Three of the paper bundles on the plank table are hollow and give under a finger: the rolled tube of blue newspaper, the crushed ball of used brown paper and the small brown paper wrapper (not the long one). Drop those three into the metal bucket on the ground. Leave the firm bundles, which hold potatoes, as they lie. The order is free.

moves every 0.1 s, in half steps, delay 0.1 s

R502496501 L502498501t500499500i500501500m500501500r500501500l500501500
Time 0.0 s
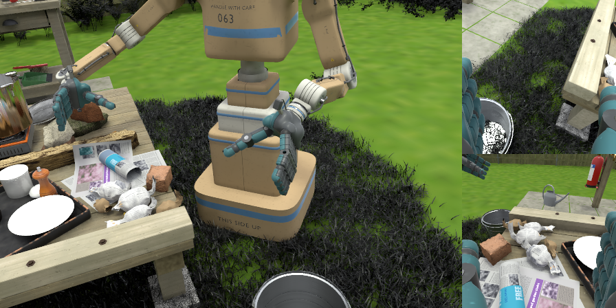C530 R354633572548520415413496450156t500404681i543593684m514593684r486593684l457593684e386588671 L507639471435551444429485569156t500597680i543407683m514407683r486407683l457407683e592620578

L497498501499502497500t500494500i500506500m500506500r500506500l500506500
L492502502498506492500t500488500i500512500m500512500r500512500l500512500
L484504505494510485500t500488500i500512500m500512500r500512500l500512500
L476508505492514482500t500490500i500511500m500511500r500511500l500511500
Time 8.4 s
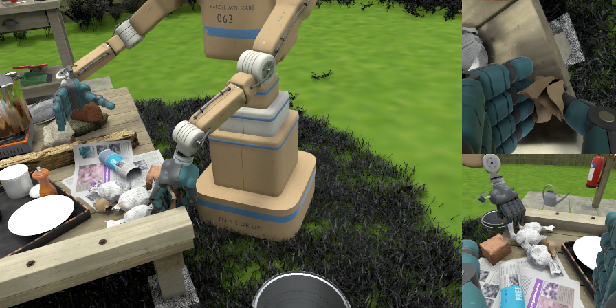C530 R354633572549520415414496450156t500404681i543593684m514593684r486593684l457593684e387588671 L438688496467594503594534492012t500520678i543482683m514482683r486482683l457482683e516595548

Lt500496499
Lr500503499
hold
L505480503
L506462501500502500500i500502500l500502500
L506444501m500502500
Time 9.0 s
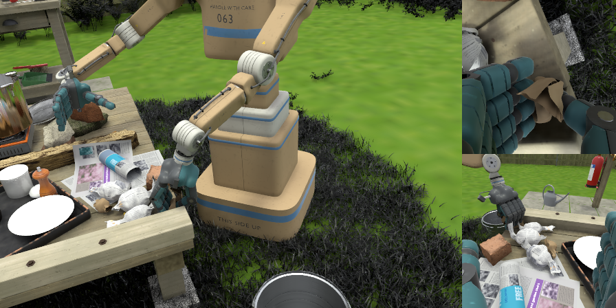C530 R354633572549520415414496450156t500404681i543593684m514593684r486593684l457593684e387588671 L438687496467594503594533492010t500518678i543483683m514483683r486483683l457483683e517596548

L511430501
L519418495499500502500
L528410486496500503500t500496499
L550422468490498506500i500502499m500502499l500502499
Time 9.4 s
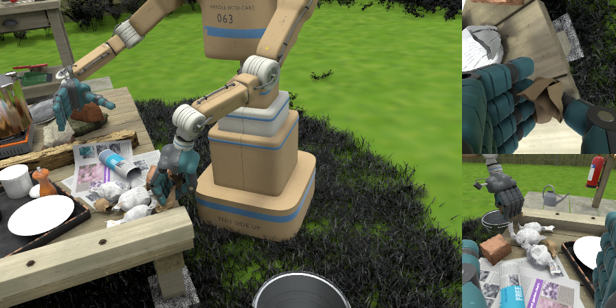C530 R354633572549520415414496450156t500404681i543593684m514593684r486593684l457593684e387588671 L440672495466594503594534491009t500518678i543484683m514484683r486484683l457484683e520602553

L568444453482496508500
L581470442477494508500
L585488438475494507500
L586506436475494504500
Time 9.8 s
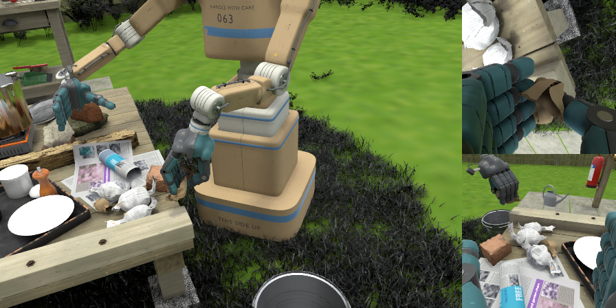C530 R354633572549520415414496450156t500404681i543593684m514593684r486593684l457593684e387588671 L453660485461592490592538490008t500518678i543484683m514484683r486484683l457484683e530609557

L585518438474494501500r500502500
L583530441476494498500i500502500l500502500
L581540445478494494500
L579548448481494494500m500502500
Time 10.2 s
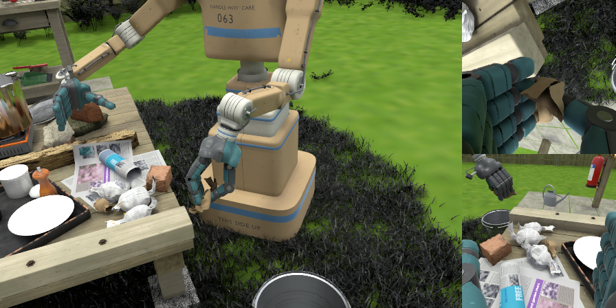C530 R354633572549520415414496450156t500404681i543593684m514593684r486593684l457593684e386588671 L472664471461587472592537487007t500517678i543484683m514484683r486484683l457484683e544615558

L579552453482494492500
L579556457484496491500
L578560459486496492500t500496499i500502499m500502499r500502499l500502499
L579562462487496490500
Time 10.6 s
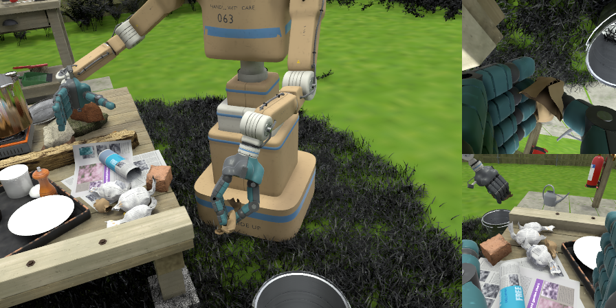C530 R354633572549520415414496450156t500404681i543593684m514593684r486593684l457593684e386588671 L489676460467585459594530485007t500517678i543484683m514484683r486484683l457484683e553617558

L578564463488496489500
L577562465488496489500
L580560467488496489500
L581558470488496489500
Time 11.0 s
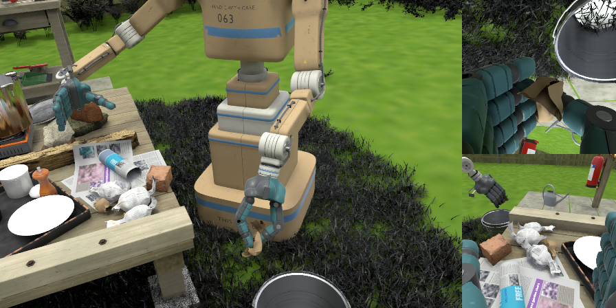C530 R354633572548520415414496450156t500404681i543593684m514593684r486593684l457593684e386588671 L505690451474583451597522486006t500516678i543485683m514485683r486485683l457485683e559616556

L581556470489496487500
L577550472489498487500
L573542477491498488500
L565536482492496489500i500502500m500502500
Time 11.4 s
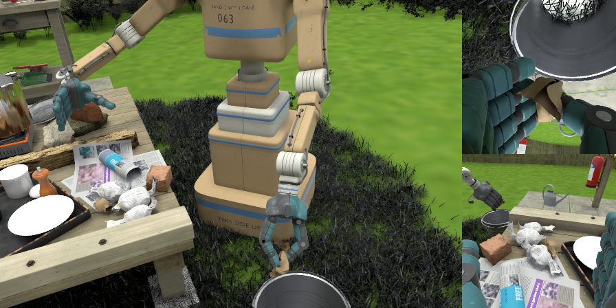C530 R354633572548520415413496450156t500404681i543593684m514593684r486593684l457593684e386588671 L523703444483581444598512486005t500516678i543485683m514485683r486485683l457485683e563614551

L556530486492498489500r500502500l500502500
L546522491493498492500
L540516495494498494500
L524506498497500496500i500502499m500502499
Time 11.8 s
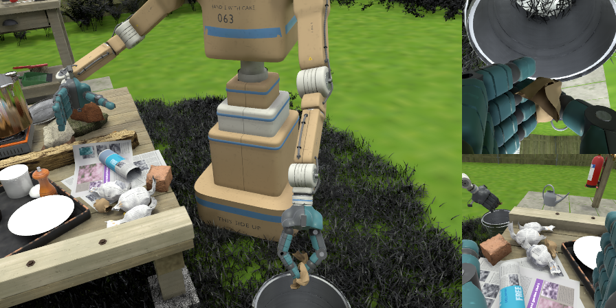C530 R354633572548520415414496450156t500404681i543593684m514593684r486593684l457593684e386588671 L535711441489579439599504487005t500516678i543485683m514485683r486485683l457485683e562611546

L509500500r500502499l500502499
hold
hold
hold
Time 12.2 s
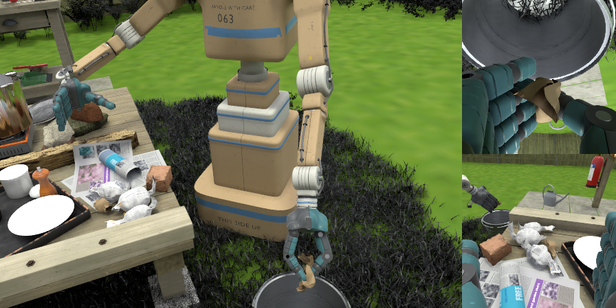C530 R354633572548520415414496450156t500404681i543593684m514593684r486593684l457593684e386588671 L538712440491578439599502487004t500516678i543486683m514486683r486486683l457486683e562610544

Lt500503501i500496501m500496501r500496501l500496501
Lt500517503i500483502m500483502r500483502l500483502
Lt500528503i500475501m500475501r500475501l500475501
Lt500527502i500481500m500481500r500481500l500481500
Li500485499m500485499r500485499l500485499
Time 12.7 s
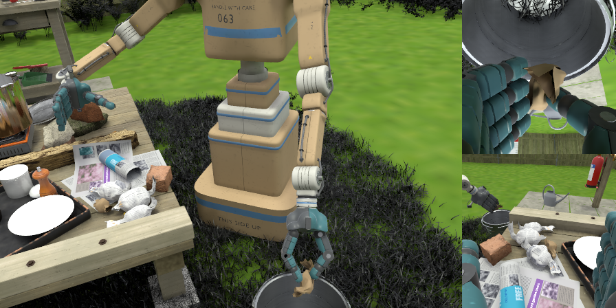C530 R354633572549520415414496450156t500404681i543593684m514593684r486593684l457593684e386588671 L538712440491578439599502487030t500527680i543472684m514472684r486472684l457472684e562610544

hold
hold
hold
hold
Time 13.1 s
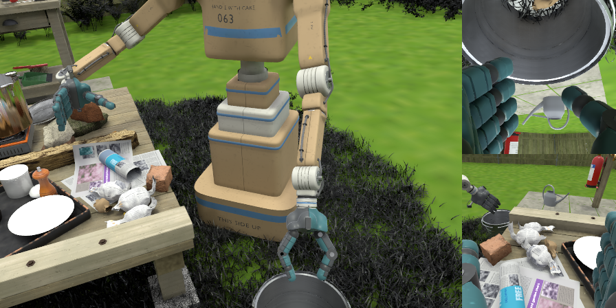C530 R354633572549520415414496450156t500404681i543593684m514593684r486593684l457593684e386588671 L538712440491578439599502487061t500545681i543457683m514457683r486457683l457457683e562610544

hold
hold
hold
R503502502502500505500t500503500i500496500m500496500r500496500l500496500 L511482504498498499500
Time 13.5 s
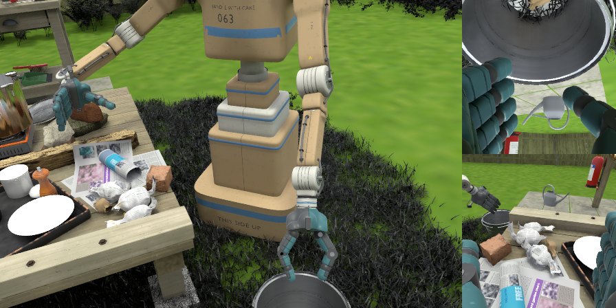C530 R354633572549520415414496450156t500404681i543593684m514593684r486593684l457593684e386588671 L538712440491578439599502487063t500546681i543457683m514457683r486457683l457457683e562610544

R506508506506498510500t500509500i500491500m500491500r500491500l500491500 L523468508498496499500
R508514507508498514500t500511500i500489500m500489500r500489500l500489500 L536456513498494499500
R508518507509498517500t500510499i500489499m500489499r500489499l500489499 L542446515498494499500
R509524508512496520500t500509499i500489500m500489500r500489500l500489500 L553438516498494499500
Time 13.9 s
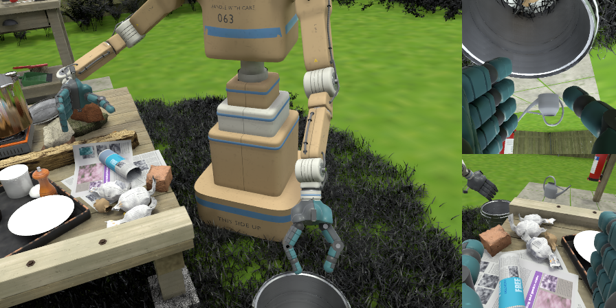C530 R355636573548527416415492449144t500413681i543583684m514583684r486583684l457583684e387587673 L544705442494578438600501491063t500546681i543457683m514457683r486457683l457457683e569614552

R510526510512496523500t500510499i500489500m500489500r500489500l500489500 L562432516497492498500
R513528510513496526500t500510499i500488500m500488500r500488500l500488500 L566432517497492496500
R512530511515494527500t500511500i500489500m500489500r500489500l500489500 L572434515497492496500
R511530509516492525500t500511500i500489500m500489500r500489500l500489500 L575436514497492498500
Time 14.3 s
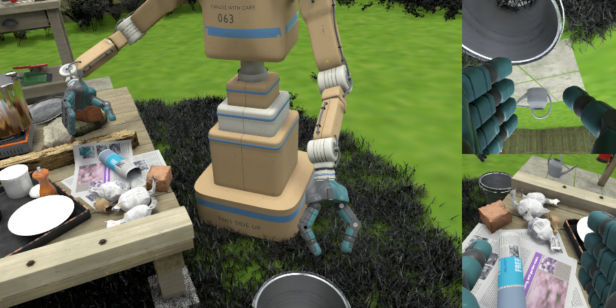C530 R357644575544543421419482445119t500424681i543569684m514569684r486569684l457569684e387586677 L557691445499577436600498496063t500546681i543457683m514457683r486457683l457457683e583617562

R513532510517492523500t500511500i500489500m500489500r500489500l500489500 L575440517497490498500
R513532510515492522500t500511500i500496500m500496500r500496500l500496500 L578442516497490496500
R512532511514492524500t500510500i500496500m500496500r500496500l500496500 L581444515498490495500
R513532510516490525500t500501500i500499500m500499500r500499500l500499500 L583448515497490496500
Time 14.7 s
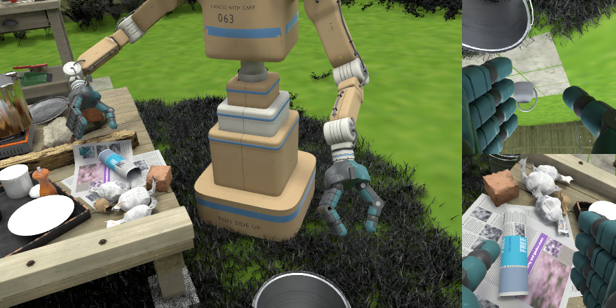C530 R359652577540559430426475437097t500436681i543559684m514559684r486559684l457559684e388585679 L574678449505576435600496503063t500546681i543457683m514457683r486457683l457457683e598615568

R513530510517490523500t500507500i500494500m500494500r500494500l500494500 L584450513497490496500
R511528509516490520500t500504500i500497500m500497500r500497500l500497500 L584452513497490496500
R509528508514490519500t500507500 L580454513497490496500
R508524507514490517500t500501500 L574460512498492495500
